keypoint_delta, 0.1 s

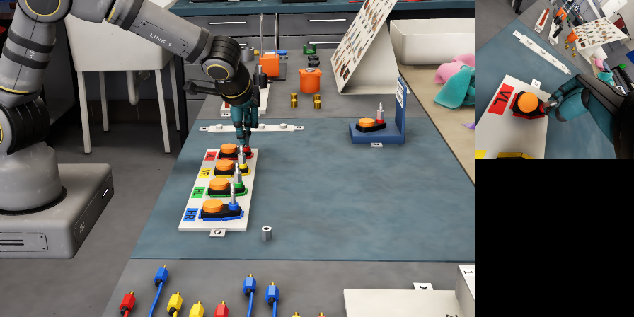R 0 425 1194, 0 100 -1, 47 1 88, 3, tips 12 27 104, 15 48 105, 6 37 53. Base. Camera 469, -1 37 93, 100 4 0

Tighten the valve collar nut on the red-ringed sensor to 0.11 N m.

R499501499496500511505500490t505516495i501485493m500500500 B500500500
